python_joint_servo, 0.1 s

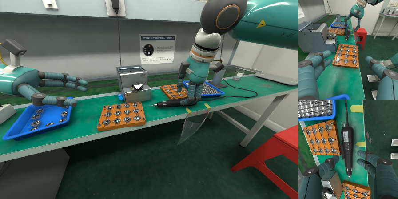R joints 51 65 -33 131 -132 93 71, 451 -250 60, 33 -5 -94, -93 12 -33, 43, tips 0 -31 145, 12 30 147, -12 30 146. L joints 60 65 -45 100 -49 49 -168, 476 85 112, -4 -91 -42, -100 4 1, 84, tips 0 51 145, 12 -49 146, -12 -50 146. Torso joints 376. Base. Head -18 31. Camera 179 -28 240, 81 -27 -52, -31 -95 0
right.servo_j([0.891, 1.143, -0.575, 2.287, -2.307, 1.620, 1.241])
right.gripper.move(0.043)
right.move_thumb(0.000, -0.031, 0.145)
right.move_index(0.012, 0.030, 0.147)
right.move_middle(-0.012, 0.030, 0.146)
left.servo_j([1.047, 1.132, -0.784, 1.747, -0.857, 0.862, -2.923])
left.gripper.move(0.084)
left.move_thumb(0.000, 0.051, 0.145)
left.move_index(0.012, -0.049, 0.146)
left.move_middle(-0.012, -0.050, 0.146)
torso.move(0.376)
base.move(0.000, 0.000, 0.000)
head.move(-0.320, 0.549)

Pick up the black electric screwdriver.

right.servo_j([0.868, 1.131, -0.594, 2.255, -2.345, 1.586, 1.232])
right.gripper.move(0.044)
left.move_index(0.012, -0.049, 0.147)
head.move(-0.317, 0.549)
